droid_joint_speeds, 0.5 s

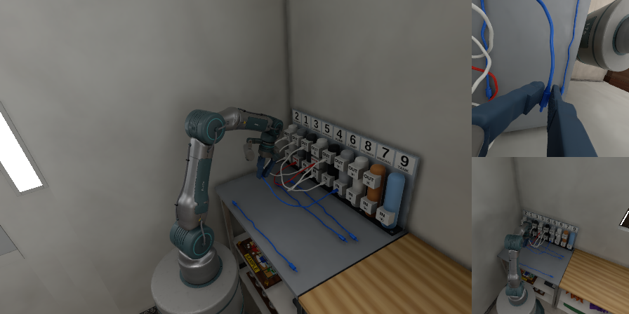R joints -20 17 100 9 79 -64, 434 191 171, -31 5 -95, -94 14 31, 12. Torso joints 38. Base. Camera -56 -765 867, 33 82 -48, 89 -43 -13

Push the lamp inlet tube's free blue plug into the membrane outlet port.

[0.28, 0.17, -0.54, 0.29, 0.22, 0.96, 0.89, 0.000, 0.000, 0.000, 0.000]
